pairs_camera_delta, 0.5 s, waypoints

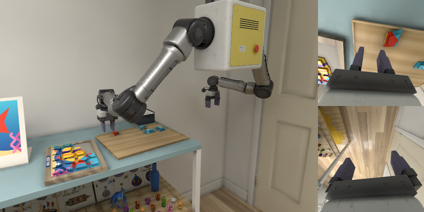R 388 -9 1530, 2 97 23, 77 -16 62, 94. L -272 117 1122, -3 96 26, 86 -11 50, 36. Base. Camera 1287, -2 -97 -23

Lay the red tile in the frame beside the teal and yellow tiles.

R: position x=+1 y=+0 z=+0 | L: position x=+30 y=-2 z=+55 rotation rx=+0.6 ry=-7.2 rz=-2.2 | base forward=+0 left=+0 turn_left=+0.0
